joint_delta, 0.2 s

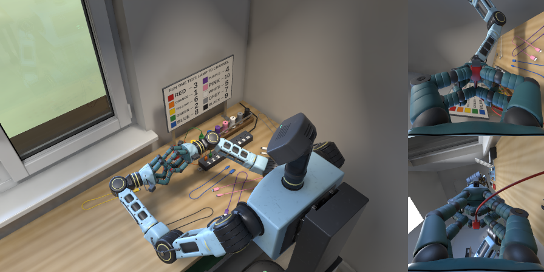R joints 36 -6 -29 78 91 -58 125, 509 178 254, 3 100 3, -16 3 -99, 30, tips 18 -23 131, 19 23 131, -19 23 131, -19 -23 131. L joints 36 26 -5 73 121 -106 -61, 486 174 258, -23 -97 1, -17 3 -99, 10, tips 19 13 108, 19 -13 108, -19 -6 109, -19 6 109. Torso joints 677. Base. Camera -286 624 1294, 56 -44 -70, -64 -77 -2

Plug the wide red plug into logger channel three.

R500500500500500500500491t500504500i500496500m500496500r500504500 L500500500500500500500490t500499500i500502498m500504497r500497497 B500500500
